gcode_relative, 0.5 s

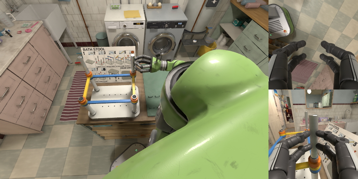R 460 -378 322, 75 66 -1, 66 -75 0, 11, tips 19 -13 145, 18 13 145, -18 13 145, -18 -10 144. L 163 582 164, 0 1 -100, 26 97 0, 34, tips 18 25 146, 18 -25 146, -18 -25 147, -18 25 147. Base. Head -40 57. Camera 85 -49 798, 41 -35 -84, -65 -76 0

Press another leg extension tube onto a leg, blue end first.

T1 G91 G1 X-0.4 Y0.9 Z-10.1 A0.0 B0.0 C0.0 S15.4
T1 M100 (thumb) 0.1 -4.0 1.3
T1 M100 (index) 0.0 5.9 1.1
T1 M100 (middle) 0.0 6.6 1.2
T1 M100 (ring) 0.0 -5.3 2.0
T2 G91 G1 X-0.1 Y0.1 Z0.0 A0.0 B0.0 C0.0 S34.6
